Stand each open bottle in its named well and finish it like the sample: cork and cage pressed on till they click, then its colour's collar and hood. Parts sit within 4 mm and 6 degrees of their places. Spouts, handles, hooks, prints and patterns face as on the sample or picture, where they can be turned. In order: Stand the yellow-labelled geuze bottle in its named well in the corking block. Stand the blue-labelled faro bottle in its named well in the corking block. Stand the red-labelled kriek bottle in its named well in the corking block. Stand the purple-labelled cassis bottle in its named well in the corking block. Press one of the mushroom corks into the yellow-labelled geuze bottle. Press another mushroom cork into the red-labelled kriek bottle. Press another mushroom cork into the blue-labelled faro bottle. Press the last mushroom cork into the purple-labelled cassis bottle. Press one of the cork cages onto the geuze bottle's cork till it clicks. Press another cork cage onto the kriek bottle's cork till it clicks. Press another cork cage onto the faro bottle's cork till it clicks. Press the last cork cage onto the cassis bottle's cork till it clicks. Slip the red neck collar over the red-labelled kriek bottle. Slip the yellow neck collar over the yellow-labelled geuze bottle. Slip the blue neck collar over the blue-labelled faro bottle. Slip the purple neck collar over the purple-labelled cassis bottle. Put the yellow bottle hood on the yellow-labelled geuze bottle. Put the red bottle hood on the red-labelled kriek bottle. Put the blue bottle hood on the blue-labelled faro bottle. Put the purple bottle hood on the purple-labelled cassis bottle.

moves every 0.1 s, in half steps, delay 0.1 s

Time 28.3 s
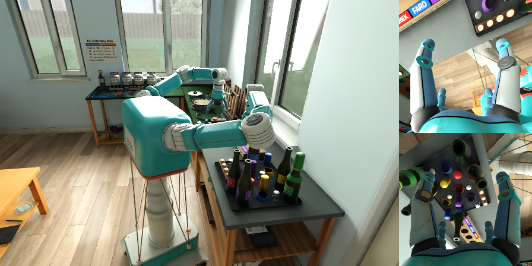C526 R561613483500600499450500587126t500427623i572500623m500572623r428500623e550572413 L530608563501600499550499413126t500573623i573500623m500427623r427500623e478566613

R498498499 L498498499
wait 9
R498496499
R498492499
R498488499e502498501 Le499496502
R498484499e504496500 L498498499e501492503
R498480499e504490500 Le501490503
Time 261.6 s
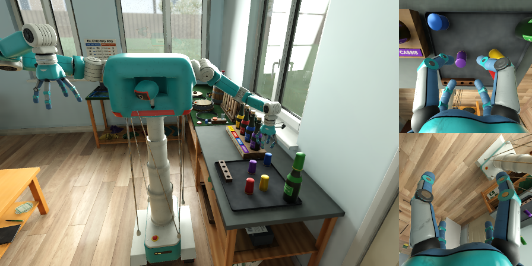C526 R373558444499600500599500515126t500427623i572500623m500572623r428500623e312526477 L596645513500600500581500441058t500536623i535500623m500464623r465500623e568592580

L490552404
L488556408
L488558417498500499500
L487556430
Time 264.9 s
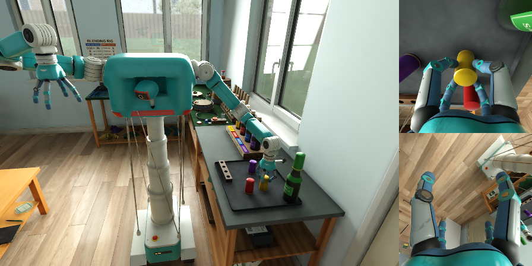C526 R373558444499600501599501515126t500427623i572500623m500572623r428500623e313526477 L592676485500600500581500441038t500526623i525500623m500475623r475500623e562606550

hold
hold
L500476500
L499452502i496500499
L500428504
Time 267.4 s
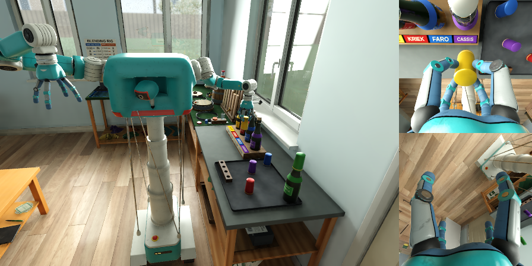C526 R373558444499600501599501515126t500427623i572500623m500572623r428500623e313526477 L576624579501600500580500440038t500526623i525500623m500475623r475500623e519579626

L489452595e444482514
L492448595e454486508
L495448594e466496503
L500452597499498502500e478500502
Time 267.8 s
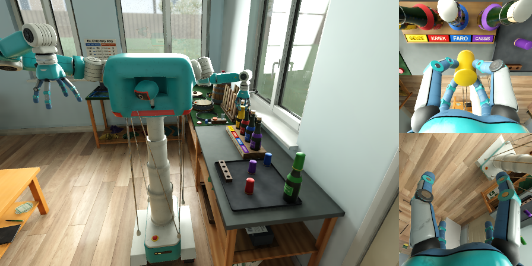C526 R373558444499600501599501515126t500427623i572500623m500572623r428500623e313526477 L574614601501600500580500440038t500526623i525500623m500475623r475500623e508576628

L505458600e490498501
L511464601e503494502
L519470600e514490503
L527476603e525486505
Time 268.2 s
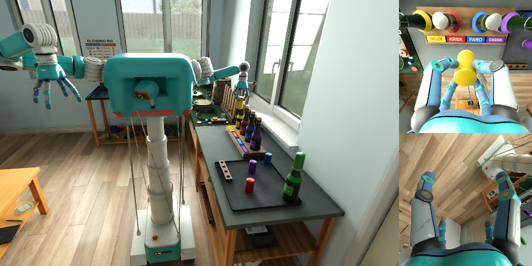C526 R373558444499600501599500515126t500427623i572500623m500572623r428500623e313526477 L576605623500600499581500441038t500526623i525500623m500475623r475500623e508575629

L531482603e535484504
L534488602e542482503
L536490599e550480501
L534492591e554480498
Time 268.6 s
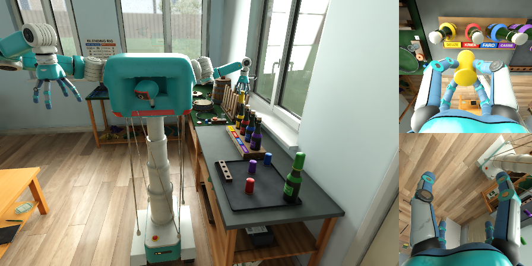C526 R373558444499600501599500515126t500427623i572500623m500572623r428500623e313526477 L583602645500600499581500441038t500526623i525500623m500475623r475500623e517571630

L529494579e552478497
L520502553e538484498
L511506529e517492498
L505504512e505498499
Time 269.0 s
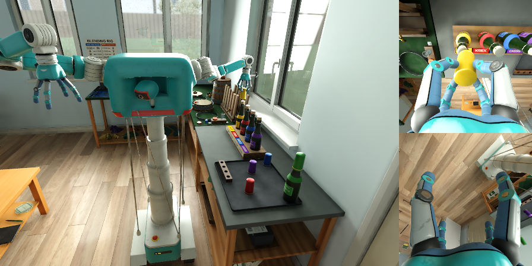C526 R373558444499600501599501515126t500427623i572500623m500572623r428500623e313526477 L588602660500600499581500441038t500526623i525500623m500475623r475500623e526567629

hold
hold
hold
hold
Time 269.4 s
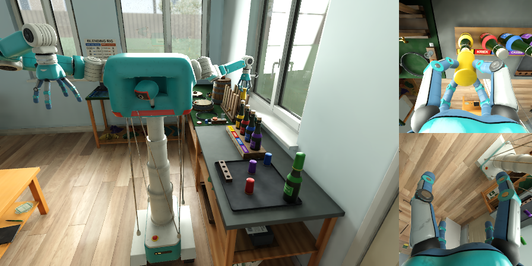C526 R373558444499600501599501515126t500427623i572500623m500572623r428500623e313526477 L589603661500600500581500441038t500526623i525500623m500475623r475500623e526567629

hold
hold
L501500498
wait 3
L501516503
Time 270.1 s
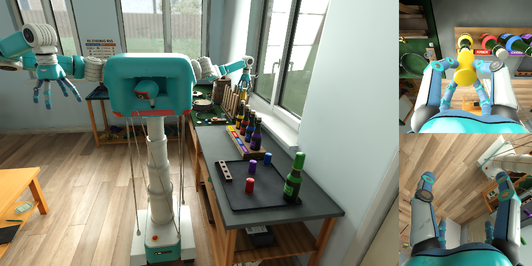C526 R373558444499600501599501515126t500427623i572500623m500572623r428500623e313526477 L589603660500600500581500441038t500526623i525500623m500475623r475500623e526567629

L503536506
L502554504
L502564501t500498500m501505499r504500499
L500570500e501538487
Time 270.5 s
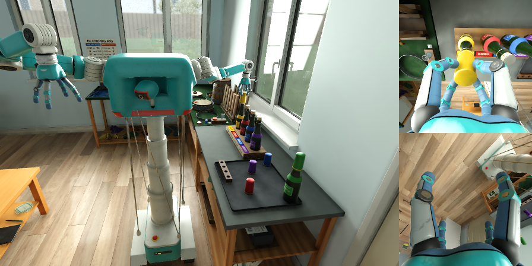C526 R373558444499600501599501515126t500427623i572500623m500572623r428500623e313526477 L589614661500600500581500441038t500526623i525500623m500475623r475500623e526572628

L499566502e502538485
L498554499
L500538500
L500518500
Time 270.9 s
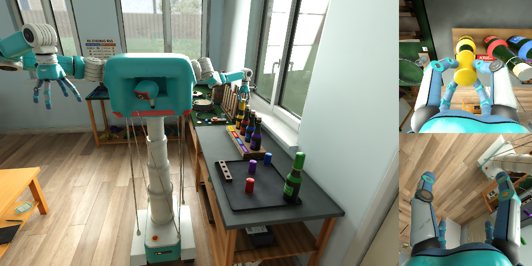C526 R373558444499600501599500515126t500427623i572500623m500572623r428500623e313526477 L589627661500600500581500441038t500526623i525500623m500475623r475500623e526578625

L500504500
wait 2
L500498500t500499499i498500499m500502499r502500499
L500496500t500501500i499500500m500501500r501500500
L500496500t500502500i501500500m500498500r499500500
L500490500t500503500i503500500m500497500r497500500
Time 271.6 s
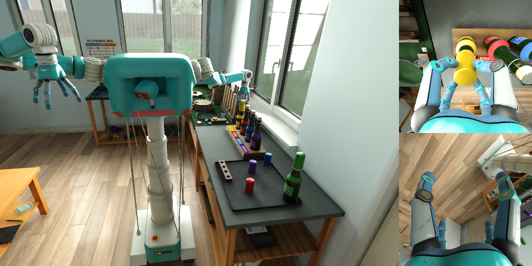C526 R373558444499600501599501515126t500427623i572500623m500572623r428500623e313526477 L589627661500600500581500441040t500527623i526500623m500474623r474500623e526578625

L500472500t500504500i504500500m500496500r496500500
L500454500t500507500i508500500m500492500r492500500
L499446497t500506500i508500500m500492500r492500500
L496450486e493492505
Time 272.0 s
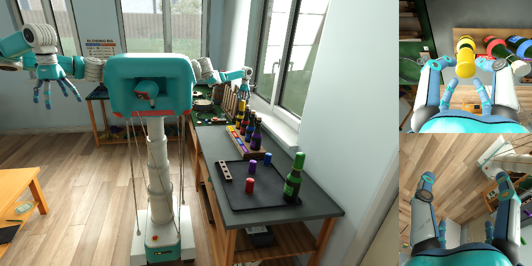C526 R373558444499600501599501515126t500427623i572500623m500572623r428500623e313526477 L589619661500600500581500441053t500534623i533500623m500467623r467500623e525574627

L491466460i503500500
L482484435
L474498412
L471504398e457550482
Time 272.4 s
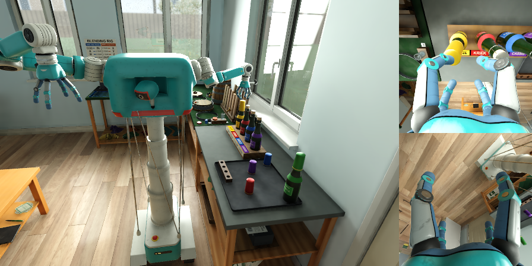C526 R373558444499600500599501515126t500427623i572500623m500572623r428500623e313526477 L585615648500600500581500441058t500535623i536500623m500464623r464500623e518579626

L473510395e466554476
L477514395e472546477
L480518394e473528487
L484520394e478512494
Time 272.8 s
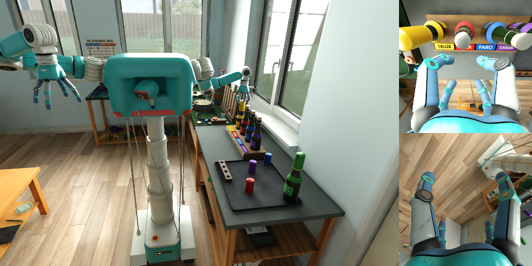C526 R373558444499600501599501515126t500427623i572500623m500572623r428500623e313526477 L580618625500600501581500441058t500535623i536500623m500464623r464500623e511588622

L487524394e488510493
L491526394e501520487
L493530395e509518489
L495532396e517518487
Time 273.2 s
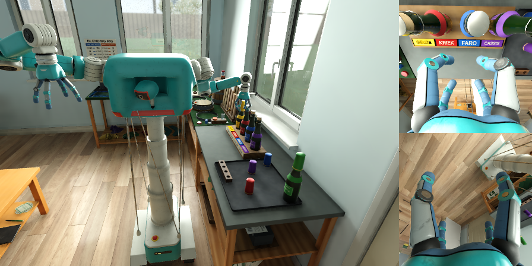C526 R373558444499600501599501515126t500427623i572500623m500572623r428500623e313526477 L577624601500600500581500441058t500535623i536500623m500464623r464500623e511592620

L498532398e525512489
L499532396e534516485
L499534396e541514484
L499534396e549508487
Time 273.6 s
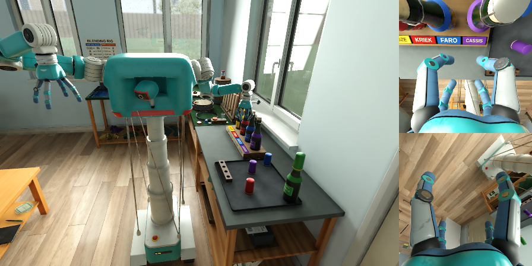C526 R373558444499600501599501515126t500427623i572500623m500572623r428500623e313526477 L577632578500600500581500441058t500535623i536500623m500464623r464500623e518595617

L496532399e554506482
L494534398501502498500e560508476
L494534398e567506471
L494534398e567510462
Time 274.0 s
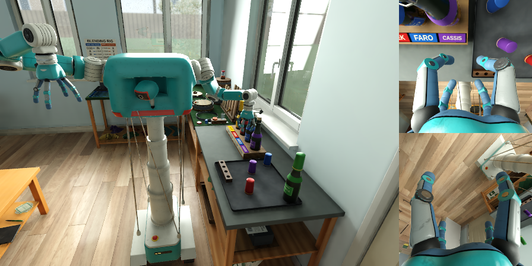C526 R373558444499600500599500515126t500427623i572500623m500572623r428500623e313526477 L576639555501600501580500440058t500535623i536500623m500464623r464500623e531596612

L492534397e574506455
L491534398e579500451
L490534400e563516437
L490532397e554524425
